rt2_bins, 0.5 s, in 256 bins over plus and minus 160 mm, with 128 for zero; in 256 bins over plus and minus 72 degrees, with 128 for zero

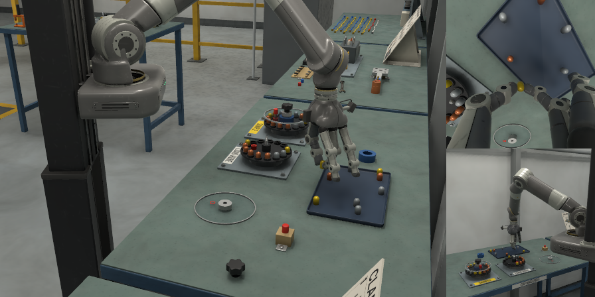R 608 -95 87, 3 -5 -100, 41 -91 6, 10, tips 0 -18 175, 30 101 174, 0 15 177, -30 98 175. Base. Camera 316 -1314 666, 1 91 -41, 100 -2 0

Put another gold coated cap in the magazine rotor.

0 106 179 134 128 128 163 255 128 128 128 128 126 129 128 129 129 128 127 128 128 128 128
